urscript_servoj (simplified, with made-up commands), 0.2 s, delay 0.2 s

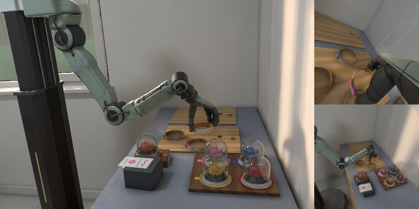R joints 6 23 98 27 -94 -41, 661 49 92, 0 0 -100, 72 69 0, 97, tips 20 -2 149, 27 114 150, 5 114 150, -16 109 145. Torso joints 640. Base. Camera 750 -1186 550, -22 94 -27, 97 21 -8
servoj([0.0991, 0.4092, 1.7063, 0.4782, -1.6489, -0.7127])
rq_move(40)
set_thumb([0.020, -0.002, 0.149])
set_index([0.027, 0.114, 0.150])
set_middle([0.005, 0.114, 0.150])
set_ring([-0.016, 0.109, 0.145])
set_torso([0.640])
set_base([0.000, 0.000, 0.0000])

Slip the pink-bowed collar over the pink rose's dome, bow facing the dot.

servoj([0.2558, 0.5509, 1.5996, 0.5480, -1.7468, -0.8107])
rq_move(48)
set_thumb([0.019, 0.000, 0.149])
set_index([0.027, 0.113, 0.150])
set_middle([0.005, 0.113, 0.150])
set_base([0.000, 0.000, -0.0001])
